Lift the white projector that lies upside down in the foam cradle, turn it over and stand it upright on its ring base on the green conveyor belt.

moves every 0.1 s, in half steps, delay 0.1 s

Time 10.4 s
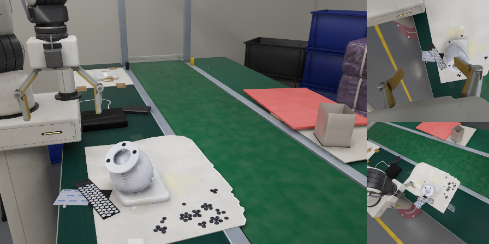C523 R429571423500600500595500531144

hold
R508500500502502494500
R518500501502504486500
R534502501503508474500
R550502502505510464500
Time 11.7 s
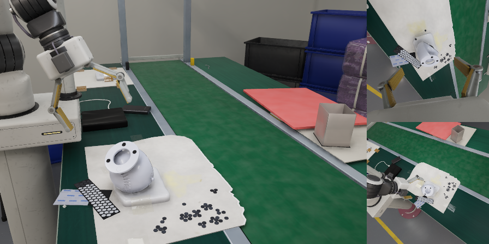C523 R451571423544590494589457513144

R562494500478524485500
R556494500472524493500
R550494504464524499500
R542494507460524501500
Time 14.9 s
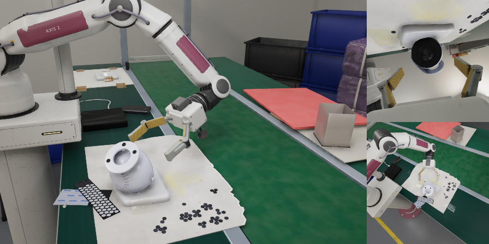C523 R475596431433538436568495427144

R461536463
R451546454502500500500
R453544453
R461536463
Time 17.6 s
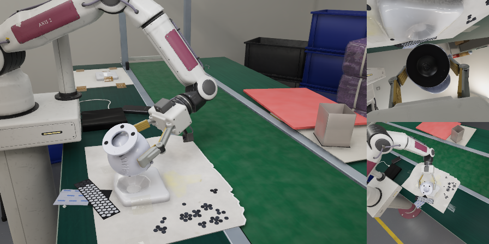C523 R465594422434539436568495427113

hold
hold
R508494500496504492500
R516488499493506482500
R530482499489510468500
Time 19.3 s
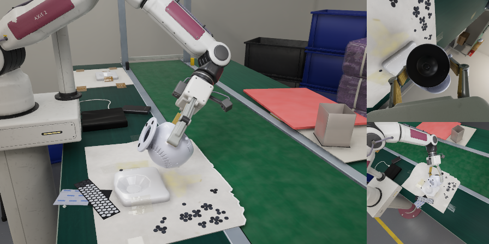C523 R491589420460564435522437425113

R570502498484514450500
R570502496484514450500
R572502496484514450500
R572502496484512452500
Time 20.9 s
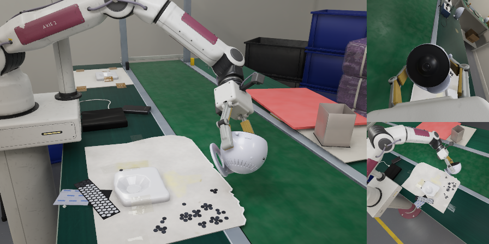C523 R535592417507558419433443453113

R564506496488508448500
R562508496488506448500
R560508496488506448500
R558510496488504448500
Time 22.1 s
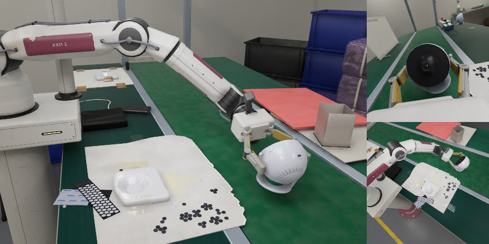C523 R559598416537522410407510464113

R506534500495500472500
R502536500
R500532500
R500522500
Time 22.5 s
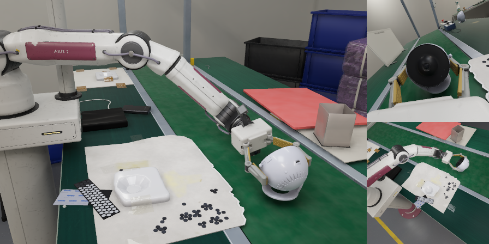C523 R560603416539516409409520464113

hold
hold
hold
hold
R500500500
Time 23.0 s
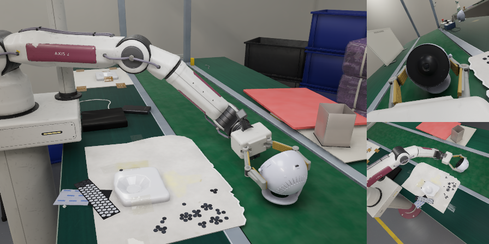C523 R560605416539516409409520464113

R500504500
R500508500
R500510500
R500510500
R500510502
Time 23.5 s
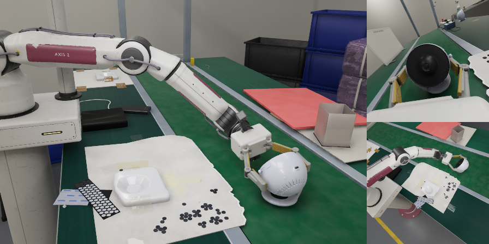C523 R560606415539516409409520464113

R500510502
R500510502
R500510500
R500512500
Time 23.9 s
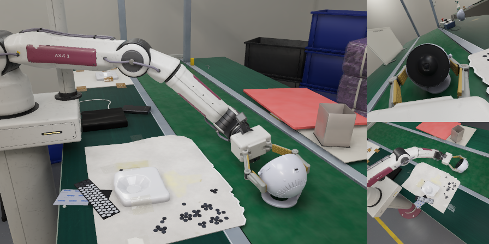C523 R560607416539516409409520464113

R500498500
hold
hold
hold
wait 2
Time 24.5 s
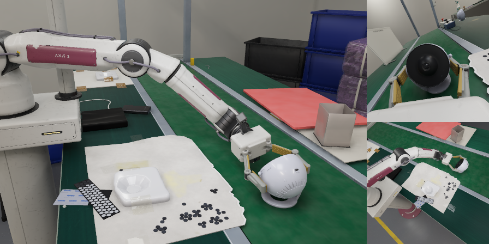C523 R560607416539516409409520464113

R500500500
R500502500500500500530
hold
hold
hold
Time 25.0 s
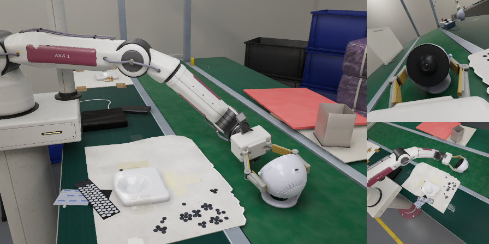C523 R560607416539516409409520464113

hold
hold
R498500504
R491496520
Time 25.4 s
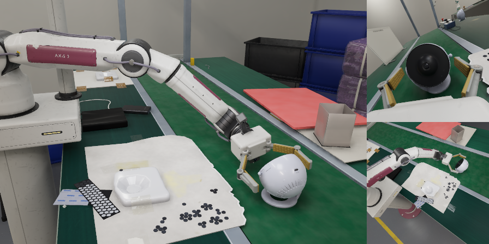C523 R560607416539516409409520464144

R481486543
R468468573
R459450593
R455426603
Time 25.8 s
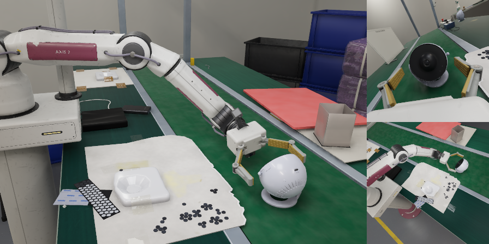C523 R557605422540515410409520464144

R455412599
R463408581
R470418563
R481444539
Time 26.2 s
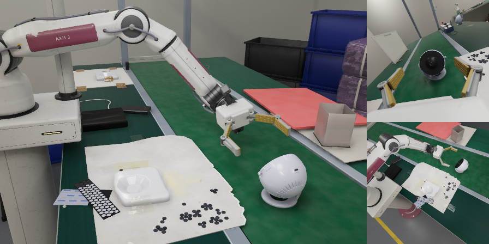C523 R550591438540516410409520463144

R491468520
hold
hold
hold
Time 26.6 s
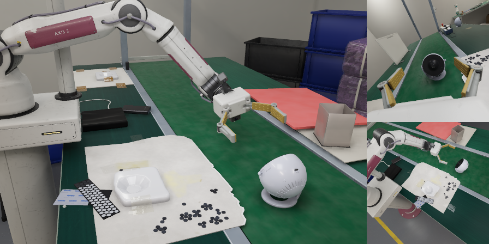C523 R549587441540516409409520464144

hold
hold
hold
hold
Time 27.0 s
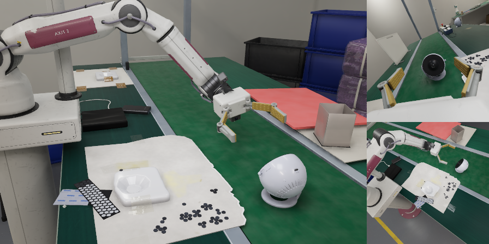C523 R549587441539516409409520464144

hold
hold
hold
hold
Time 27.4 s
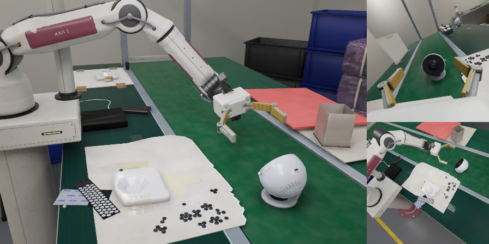C523 R549587441539516409409520464144

done
